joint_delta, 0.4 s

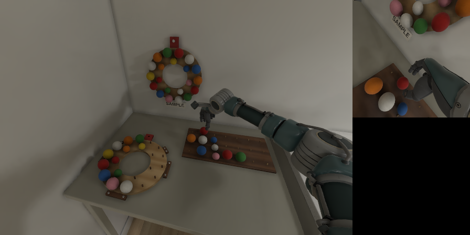R joints 82 42 -83 69 64 -56 34, 729 -240 79, 1 0 -100, 100 -1 1, 52, tips 15 13 124, 24 80 126, 6 80 126, -10 40 66, -22 39 60. Torso joints 670. Base. Head -7 36. Camera 142 -15 557, 81 -10 -58, -13 -99 0

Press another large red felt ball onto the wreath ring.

R478494476486496544505501t500500500i500500500m500500500r500500500l501500499 T501 B500500500
